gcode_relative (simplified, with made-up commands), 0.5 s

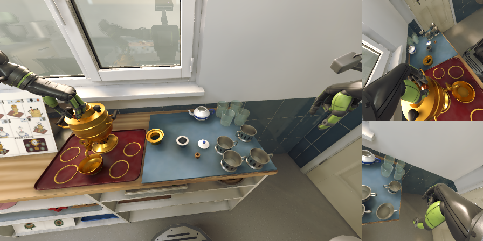R 341 -441 303, -1 -1 -100, 88 -48 0, 38, tips 15 10 124, 15 84 125, 6 43 74, -10 40 66, -22 39 60. L 498 352 249, 0 0 -100, -20 98 0, 12, tips 15 -33 124, 24 -59 126, 6 -60 126, -10 -43 57, -22 -41 52. Base. Head -6 42. Camera 104 -8 543, 74 -7 -67, -10 -100 0

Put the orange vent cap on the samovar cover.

T1 G91 G1 X0.0 Y0.0 Z0.0 A0.0 B0.0 C0.0 S38.1
T2 G91 G1 X1.8 Y1.4 Z-7.2 A0.5 B0.0 C0.0 S0.0
